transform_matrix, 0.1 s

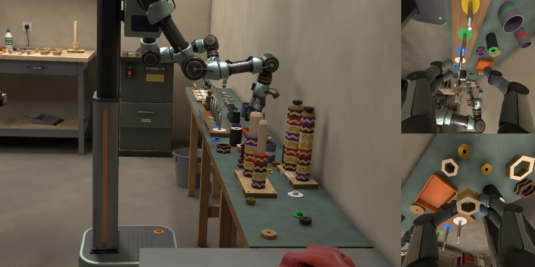R 524 -187 128, -15 13 -98, -63 -77 0, 34, tips 0 -26 145, 12 26 146, -12 25 147. L 416 203 195, 7 -57 -82, 99 12 0, 55, tips 0 37 145, 12 -35 146, -12 -35 146. Base. Camera -13 -2375 594, 13 96 -24, 99 -13 5
right matrix: 0.759 -0.633 -0.152 0.524 -0.620 -0.774 0.130 -0.187 -0.200 -0.005 -0.980 0.128; gripper: 0.034; thumb: 0.000 -0.026 0.145; index: 0.012 0.026 0.146; middle: -0.012 0.025 0.147
left matrix: -0.101 0.992 0.073 0.416 0.811 0.125 -0.572 0.203 -0.576 0.002 -0.817 0.195; gripper: 0.055; thumb: 0.000 0.037 0.145; index: 0.012 -0.035 0.146; middle: -0.012 -0.035 0.146
base: 0.000 0.000 0.000

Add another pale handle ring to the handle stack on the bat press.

right matrix: 0.759 -0.633 -0.153 0.524 -0.619 -0.774 0.130 -0.187 -0.201 -0.004 -0.980 0.128; gripper: 0.020; thumb: 0.000 -0.004 0.137; index: 0.012 0.010 0.141; middle: -0.012 0.008 0.142
left matrix: -0.101 0.992 0.074 0.416 0.811 0.125 -0.572 0.203 -0.576 0.002 -0.817 0.195; index: 0.012 -0.036 0.146; middle: -0.012 -0.036 0.146
base: 0.000 0.001 -0.003
